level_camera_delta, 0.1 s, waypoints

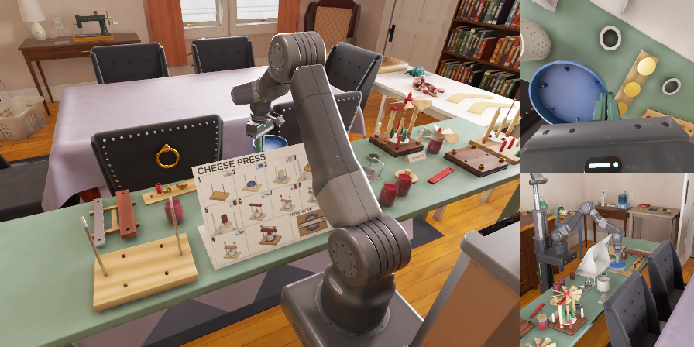R 6 583 1017, 0 100 0, -58 0 -82, 2. Base. Camera 731, 1 56 83, 100 -1 0

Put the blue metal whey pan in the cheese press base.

R400470460499481500498 B500500500
